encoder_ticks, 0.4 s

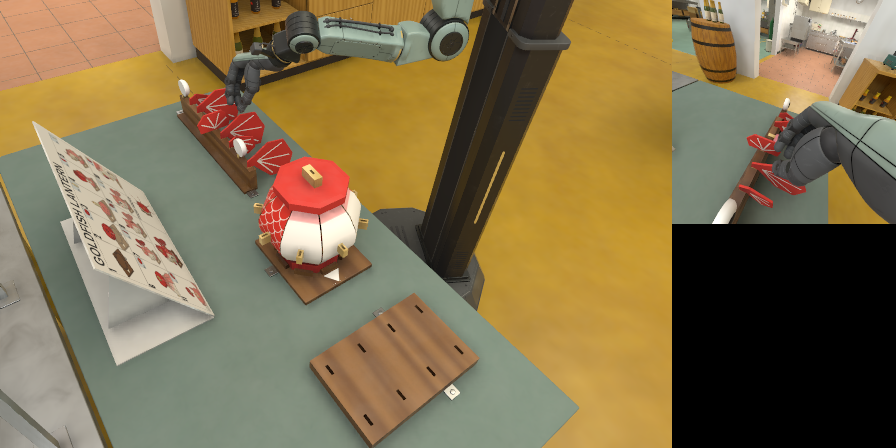R joints -8 -7 107 -28 -68 79, 568 -3 917, 35 21 -91, 51 -86 0, 13, tips 19 40 149, 31 72 150, 8 72 149, -13 49 79. Torso joints 787. Base. Camera 489 1043 1584, -13 -67 -73, -99 12 6
1957,1974,3268,1734,1280,2942,13,19,40,149,31,72,150,8,72,149,-13,49,79,787,0,0,2048

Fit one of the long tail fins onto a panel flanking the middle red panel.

1954,1974,3247,1721,1298,2963,13,19,40,148,31,72,150,8,72,149,-13,49,79,787,0,0,2048
